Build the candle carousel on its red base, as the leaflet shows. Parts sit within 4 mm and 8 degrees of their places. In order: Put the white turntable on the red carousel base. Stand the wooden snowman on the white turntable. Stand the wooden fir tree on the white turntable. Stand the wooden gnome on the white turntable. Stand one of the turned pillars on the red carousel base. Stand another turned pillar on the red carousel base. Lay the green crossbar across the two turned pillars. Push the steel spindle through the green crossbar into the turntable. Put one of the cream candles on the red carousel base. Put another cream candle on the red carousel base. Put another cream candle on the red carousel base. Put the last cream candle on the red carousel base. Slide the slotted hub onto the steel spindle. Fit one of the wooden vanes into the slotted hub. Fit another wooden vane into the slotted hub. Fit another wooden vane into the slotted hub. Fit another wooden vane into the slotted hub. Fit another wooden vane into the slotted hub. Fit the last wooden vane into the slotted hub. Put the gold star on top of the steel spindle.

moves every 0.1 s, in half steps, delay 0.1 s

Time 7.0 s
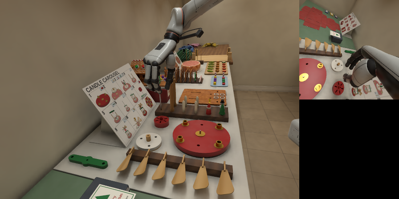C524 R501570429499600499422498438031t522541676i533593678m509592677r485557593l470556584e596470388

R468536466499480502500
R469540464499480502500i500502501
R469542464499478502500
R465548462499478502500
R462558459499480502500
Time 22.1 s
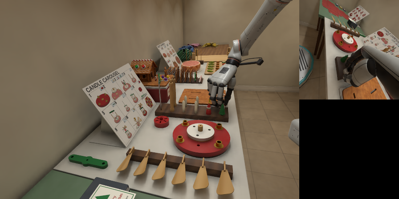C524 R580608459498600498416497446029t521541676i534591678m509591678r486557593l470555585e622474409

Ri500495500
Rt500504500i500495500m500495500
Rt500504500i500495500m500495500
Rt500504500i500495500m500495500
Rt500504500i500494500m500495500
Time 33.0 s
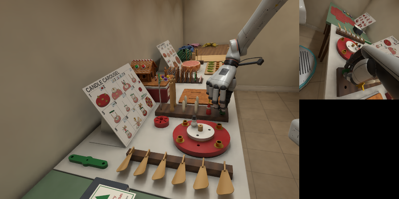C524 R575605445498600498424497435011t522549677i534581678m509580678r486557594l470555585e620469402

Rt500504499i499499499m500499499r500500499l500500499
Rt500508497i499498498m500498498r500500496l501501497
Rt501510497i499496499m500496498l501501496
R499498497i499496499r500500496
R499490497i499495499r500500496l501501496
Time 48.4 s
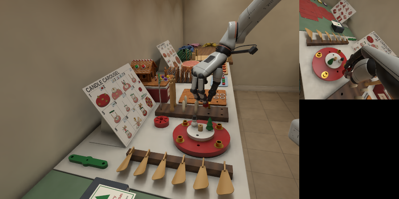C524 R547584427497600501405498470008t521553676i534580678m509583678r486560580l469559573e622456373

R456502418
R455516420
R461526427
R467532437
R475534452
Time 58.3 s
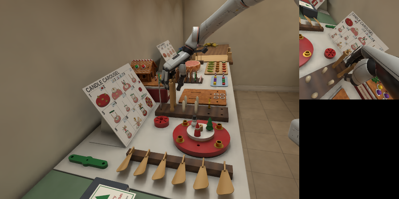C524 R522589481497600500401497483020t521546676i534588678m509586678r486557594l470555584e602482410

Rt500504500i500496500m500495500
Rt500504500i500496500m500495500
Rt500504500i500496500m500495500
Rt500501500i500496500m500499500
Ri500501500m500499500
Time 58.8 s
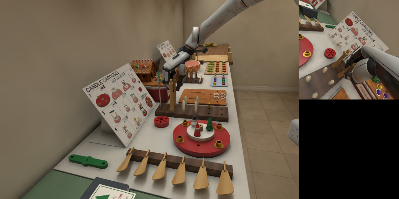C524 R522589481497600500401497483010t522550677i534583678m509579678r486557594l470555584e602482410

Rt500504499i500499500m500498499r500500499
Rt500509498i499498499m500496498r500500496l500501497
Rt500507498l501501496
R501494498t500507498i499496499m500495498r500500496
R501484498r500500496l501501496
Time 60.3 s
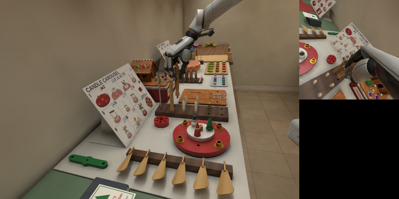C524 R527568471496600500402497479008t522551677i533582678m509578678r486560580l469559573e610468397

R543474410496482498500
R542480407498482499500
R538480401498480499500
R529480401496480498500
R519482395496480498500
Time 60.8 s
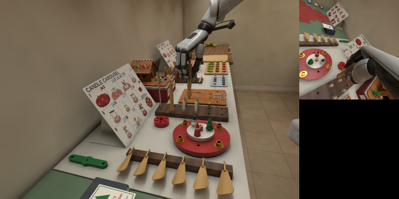C524 R538562446496600501407496463007t522552676i533582678m509578678r485561580l469559573e619458379

R508482394496480498500
R499480394496480498500
R488480394496480498500
R480484396496480498500
R477488403496482498500
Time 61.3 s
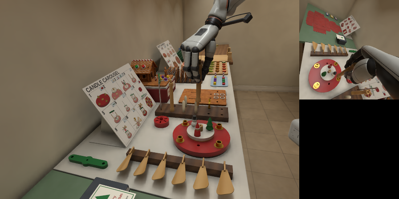C524 R539557418496600500416497447007t522552676i533582678m509578678r485561580l469559573e626454364

R478494411496484498500
R480504423497488501500
R483514436497492501500
R487524449497494501500t501508498
R488534461497496501500t501509497
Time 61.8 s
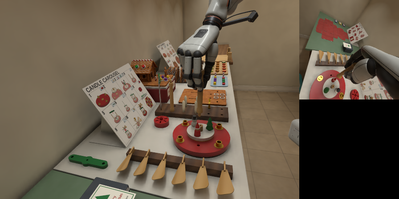C524 R534558397498600499422498437007t522552676i533582678m509578678r485561580l469559573e628453359

R493542474
R496552485
R499562493
R501564498
R502554501
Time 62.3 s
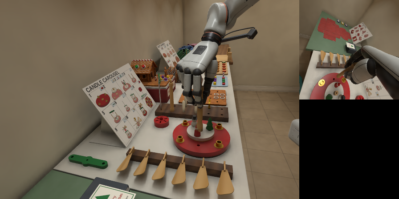C524 R532572392498600498423497436007t522552676i533582678m509577678r485561580l469559573e623454363

R502542501
R503530499
R500518500
R500510500t500508498m500497499
R501506498t500506499i499496499m500498499
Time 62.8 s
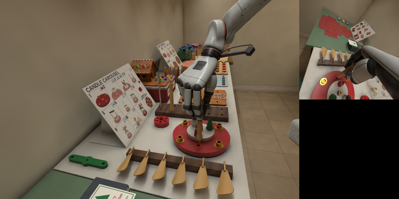C524 R532582392498600498423497436007t522552676i533582678m509577678r485561580l469559573e619455366

R503502499
hold
hold
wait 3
R500500500
hold
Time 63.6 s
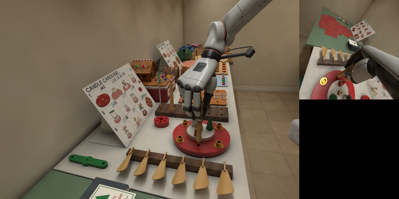C524 R532582392497600498423497436008t522551677i533582678m509578678r485561580l469559573e619455366

hold
hold
R501500503
R503504504
R503504504
R502504501
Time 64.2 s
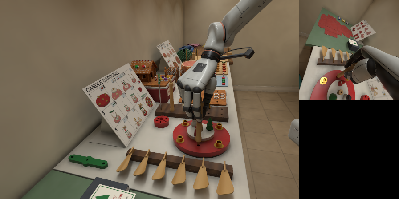C524 R532583392497600498423497436008t522551677i533582678m509578678r485561580l469559573e618456367

R500506500
R501508498
R503506499
R502506501
hold
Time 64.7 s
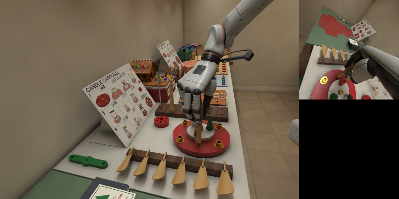C524 R532585392497600498423497436008t522551677i533582678m509578678r485561580l469559573e617456368

R500502500
hold
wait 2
R501502498
R498506499501500498500
R498508499
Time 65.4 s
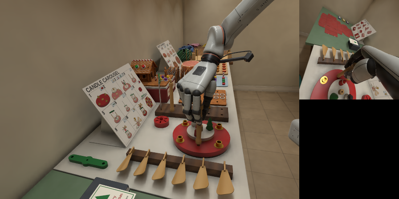C524 R532586392498600498423497436008t522551677i533582678m509578678r485561580l469559573e616456369

R498510499501500498500
R501510498
R500508500t500505499i500497499m500498500
R500504500t500502500i500499500m500499500
Rt500499500i500501500m500501500
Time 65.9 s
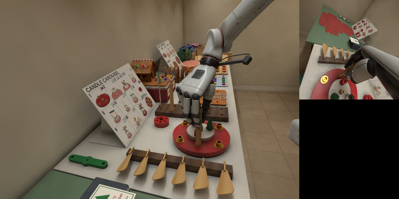C524 R532589392499600498423498436008t522551677i534582678m509578678r485561580l469559573e615457370

Rt500499500i500502500
Rt500498500i500502500m500502500
Rt500497500i500502500m500503500
Rt500495500i499505500m500508500r500499502l500499502
Rt500493500i500507500m500511500r501496505l500500504
Ri500504500r500497509l500499505
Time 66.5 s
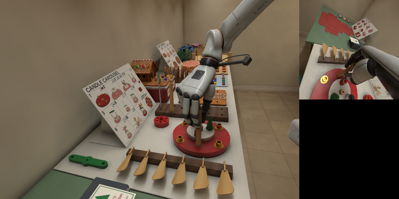C524 R532589392499600499423498436021t521545677i533589678m509586678r486559582l468559574e615457370

Rr500499506l502496506
Rr500500504l502497505
Rr500500503l501499505
R501496498r500500503l500501504
R501486498r500500503l500500503
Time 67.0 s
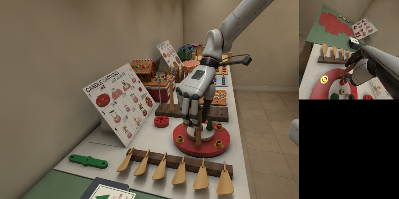C524 R532589392499600499423498436028t521542677i534590678m509591678r486557590l470556583e615457369

R503470499r500500503
R502452501
R502438501r500500502
R500436500
R498442504
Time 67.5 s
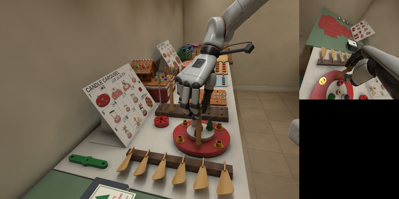C524 R532576392498600499423498436028t521542677i534590678m509591678r486557594l469556584e622454364

R488458514
R479472530498502499500t500499500i500502500m500501500
R468484547498504499500t500498500i500503500m500502500
R458492562498510499500
R449500575500516500500
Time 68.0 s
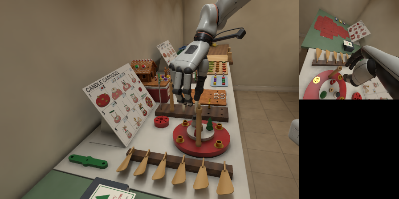C524 R524568402499600498421498439031t521540677i534593678m509593678r486557594l470556584e617456368

R445506584500520500500
R450510591502524501500
R460510598503526504500
R472510605503526504500
R488510606503526504500
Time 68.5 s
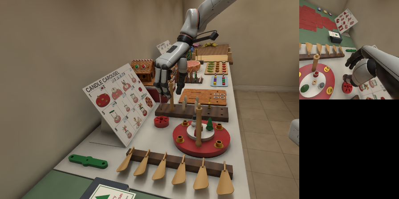C524 R511571427499600497409498458032t521540677i534593678m509593678r486557594l470556584e606463382

R502510608503528504500
R514508606503528504500
R522510600505524503500
R524514595505520503500
R523518579504514502500
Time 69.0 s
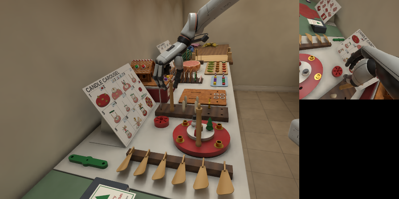C524 R514575456497600498402497479032t521540677i534593678m509593678r486557594l470556584e604469394

R519522561
R512522539504504502500
R507520521
R504514509
R504508502
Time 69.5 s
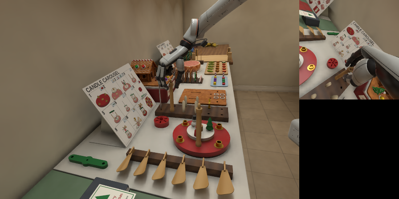C524 R516580467496600499401496483032t521540677i534593678m509593678r486557594l470556584e603473400

R503504499
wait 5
R502498496
hold
R502496496
hold
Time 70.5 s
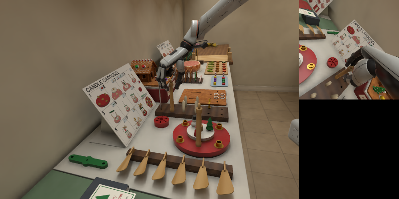C524 R516581467496600500401496483032t521540677i534593678m509593678r486557594l470556584e603473400

hold
R499508497
R499520497501500498500
R500528496
R502528496
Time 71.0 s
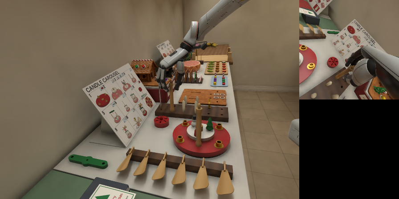C524 R516583466497600500401497483032t521540677i534593678m509593678r486557594l470556584e602474401

R501522498
R501516498
R502508496500498500500
hold
hold
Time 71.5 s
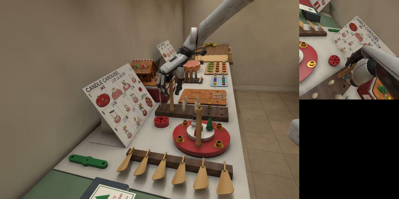C524 R516589466497600500402497482032t521540677i534593678m509593678r486557594l470556584e601476402

Rt500505500i500497500m500496500
Rt500507500i500494500m500494500
Rt500507500m500494500
Rt500506500i500494500m500494500
Rt500506500i500494500m500494500
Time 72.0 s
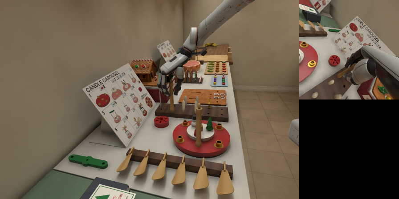C524 R516589466497600500402497482018t521548677i534587678m509586679r486557594l470556584e601476402

Rt500506499i500494499m500494499
Rt500506499i500494499m500494499
Rt500501499i500495500m500499499
Rt500502499i500501500m500499499
Rt500506498i499500499m500497498r500500499l501500499
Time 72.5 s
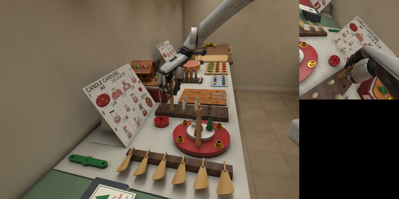C524 R516589466497600500402497482010t521550677i534580678m509582678r486557594l470556584e601476402

Rt501511497i499499499m500495498r500500496l501501496
Rt500508498
Rr500500496l501501496
R501490498r500500496l501501497
R501480498r500500496l501501497
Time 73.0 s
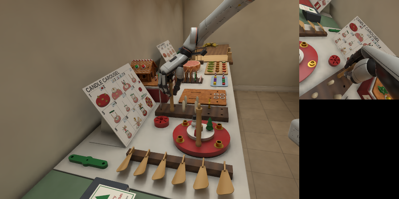C524 R516589466497600500402497482008t522552676i533581678m509582678r486557588l470557579e601476402

R503470499i500497499r500501496l500501497
R504468497t500508498r500501496l500500497
R506466492r500501496l500501497
R510468485i499497499r499501496l500501497
R518472473500498500500l500501497
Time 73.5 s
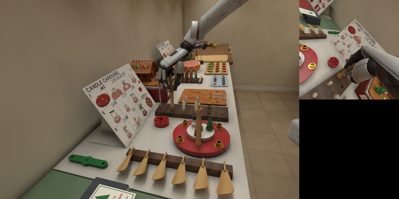C524 R517581465497600500402497482008t522553677i534581678m509582678r486558582l470558574e604472399

R526476462500494500500r499502498l500501498
R535478448500490500500t500509497r500502498
R542484438498488499500m500494498
R550488427498484499500i499496499r500502499
R555492420498482499500
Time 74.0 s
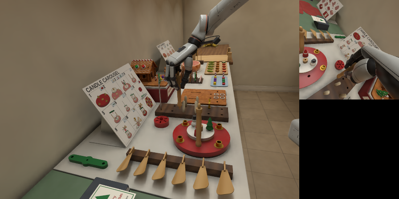C524 R527576451496600500404496473008t522553676i534581678m509582678r486560580l469559572e611464389

R556498419498482499500
R555502420496482498500
R548506430497486496500
R540508442497488496500
R532514453496492498500
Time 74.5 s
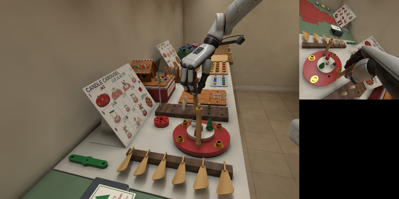C524 R541577431496600500409497460008t522553676i533581678m509582678r486561580l469559572e619457377

R524518465498496499500
R514518480498498499500
R507516490
R504514497
R501508498
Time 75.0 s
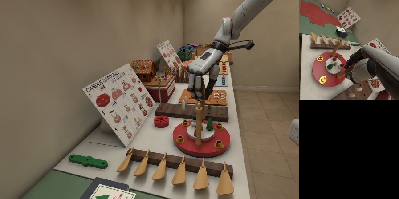C524 R545582426497600499409497458008t522553676i533581678m509582678r486561580l469559572e620457376

R501504498
hold
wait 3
R500500500
hold
R500500500
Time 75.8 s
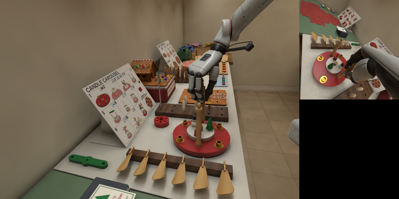C524 R545582426497600499409497458008t522553676i533581678m509582678r486561580l469559572e620457376

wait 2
R498500499
R496502498
R497504496
R499504497
R501504498
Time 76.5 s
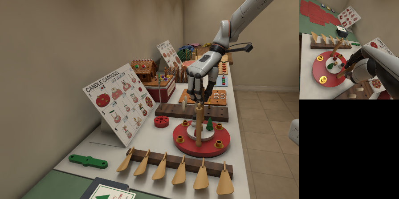C524 R544583426497600499409497458008t522553676i533581678m509582678r486561580l469559572e619457377

R500506500
R500506500
R501506498
R501504498
R501502498
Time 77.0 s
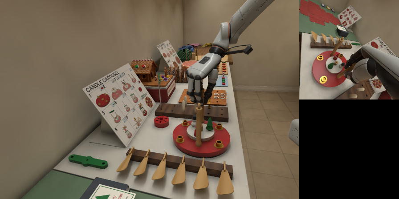C524 R544585426497600499409497458008t522553676i533581678m509582678r486561580l469559572e619458378

hold
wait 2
R504502500499500502500
R506506501500500504500
R506510501500500504500
R505510498
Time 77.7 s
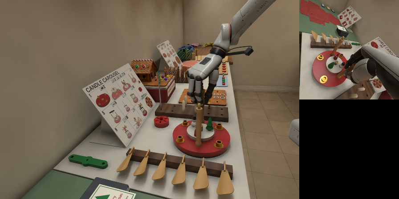C524 R545587426495600499409495458008t522553676i533581678m509582678r486561580l469559572e619458379

R503510499
R500508500t500507498i500497499m499495498
R500504500t500502499i500499499m500498499
Rt500499500i500501500m500501500
Rt500499500i500502500m500502500
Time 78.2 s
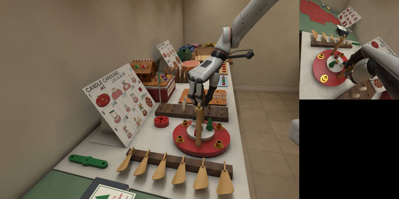C524 R545589427495600498409494458009t522552677i534581678m509582678r486561580l469559572e618459380

Rt500498500i500502500m500502500
Rt500498500i500503500m500503500
Rt500494500i500506500m500506500r500499502l500499502
Rt500493500i500507500m500507500r500500505
Rt500494500r500499506l501497507
Rr500499504l501498504
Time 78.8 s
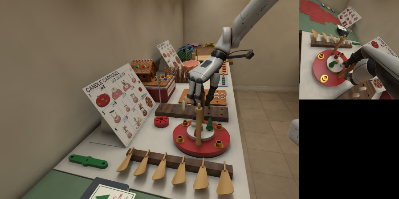C524 R545589426495600498409494458022t522546677i534588678m509589678r486561582l469559574e618459380

R501496498r500495506l501498507
R501486498t500499500r500497507l501499506
R501470498m500499499
R501448498r500500503
R501434498r500500502l500500501
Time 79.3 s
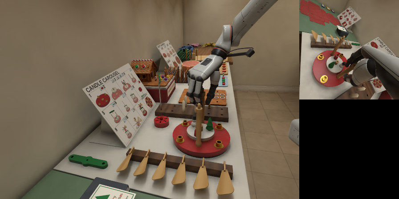C524 R545584426494600499409494458027t521542676i534590678m509591678r486557592l470555584e620457376

R501428498
R501432498
R500446500
R500466500
R501484498
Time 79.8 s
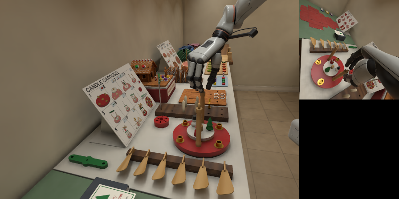C524 R545567426494600499409494458027t521542676i534590678m509590677r486557594l470555584e625455369

hold
hold
R500500500
Ri500501500
Rt500494502i500509503m499496497
Rt499477503i497528504m498479480
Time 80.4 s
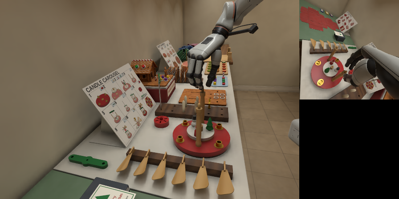C524 R545566426494600498409494458029t521541677i534593679m509589677r486557594l470555584e625455369

Rt500459502i495541502m499471455
Rt500454498i491544496m500481444
Rt501465496i492531495m501496455
Rt500481496i493516496m501501475
Rm501499489
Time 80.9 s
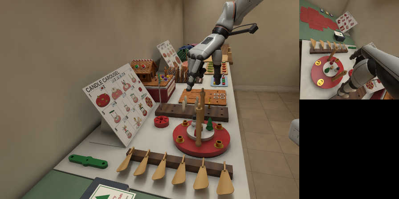C524 R545566426494600498409494458098t521487676i523648677m508564610r486557594l470555584e625455369

hold
Rm500499498
R500496500t500503501i499491502
R498486499t500509501i499485502
R495476497t500511501i500483501
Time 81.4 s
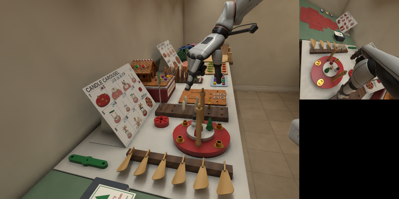C524 R545566427494600498409494458095t521486676i521643677m509562606r486557594l470555584e625455369

R482476491t500511500i500488500
R464482487t500511500i500489500
R443490480500498500500t500512500i500488500
R428496478501498503500t500513500i500488500
R420504476503498504500t500512500i500489500
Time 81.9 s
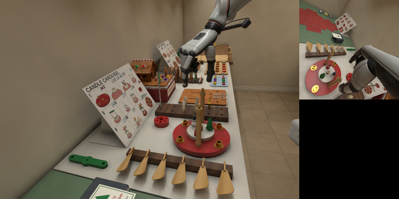C524 R535561423495600499410495457064t521506677i521620678m509562606r486557594l470555584e624455368

R417510474504498502500t500511500i500488500
R414512471504496502500t500511500i500488500
R416514471504496504500t500510500i500495500
R419516473504496504500t500510500i500496500
R418518472504494504500t500499500i500497500
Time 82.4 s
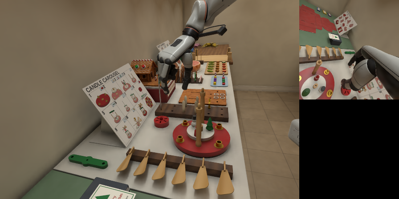C524 R510565415495600502411496454038t521524677i521606678m509562606r486557594l470555584e612458373

R417520474506494505500t500502500i500492499m500500497r500501498l501500498
R419524475506496505500t500503500i500499500m501500500r500501500l501500500
R419526473505496507500t500504500i500498500m500500501
R421526474505496507500t500507499i500496499m500500499r500500499l500500499
R423528475506494505500t500502500i500501500m500500501r500500501l500500501
